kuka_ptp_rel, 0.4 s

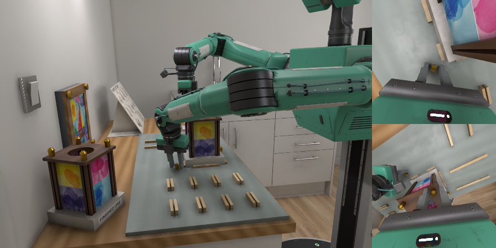R joints 116 40 -111 106 -72 82 -104, 560 -186 1010, 0 0 -100, -27 -96 1, 29. L joints 91 10 -108 75 108 -66 -60, 619 -55 831, -12 -21 -97, -87 50 0, 28. Torso joints 576. Base. Camera 688 881 1225, -11 -96 -25, -99 12 -3

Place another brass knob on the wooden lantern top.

R: PTP_REL {A1 -0.06, A2 -0.08, A3 0.01, A4 -0.03, A5 -0.01, A6 -0.04, A7 0.05}
L: PTP_REL {A1 -0.12, A2 -0.17, A3 0.03, A4 -0.35, A5 0.05, A6 -0.13, A7 -0.19}
L: GRIP(0.4)
